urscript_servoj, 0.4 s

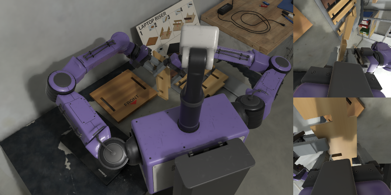R joints 76 60 113 127 -57 -71 100, 420 -57 221, 10 69 -72, -25 -68 -69, 86. L joints 117 28 66 91 -3 -67 37, 472 -45 244, -25 -68 -69, -23 -65 72, 30. Torso joints 649. Base. Camera -364 242 1113, 61 -17 -77, -31 -95 -4
servoj([1.3303, 1.0508, 1.9713, 2.2152, -0.9883, -1.2411, 1.7466]) # right
rq_move(22) # right
servoj([2.0387, 0.4801, 1.1522, 1.5814, -0.0603, -1.1764, 0.6533]) # left
rq_move(174) # left
set_torso([0.649])
set_base([0.000, 0.000, 0.0000])

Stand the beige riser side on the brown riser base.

servoj([1.3303, 1.0516, 1.9720, 2.2161, -0.9886, -1.2403, 1.7461]) # right
rq_move(50) # right
servoj([2.0188, 0.4475, 1.1425, 1.5977, -0.0883, -1.1042, 0.6347]) # left
rq_move(173) # left
set_base([0.000, 0.000, 0.0004])
